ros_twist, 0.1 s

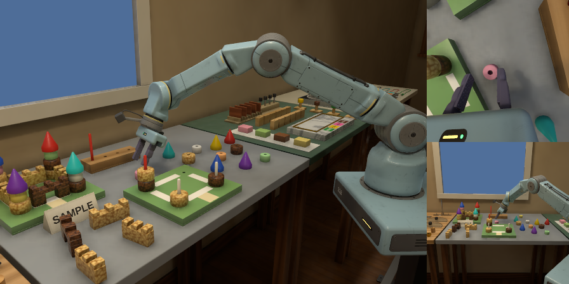R 788 -70 63, 40 30 -86, 58 -82 -1, 45. Camera 609 892 439, -4 -94 -33, -100 4 1

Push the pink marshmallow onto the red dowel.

twist: {linear: {x: -0.009, y: 0.005, z: -0.128}, angular: {x: 0.00, y: 0.00, z: 0.00}}
gripper: {position: 0.045}
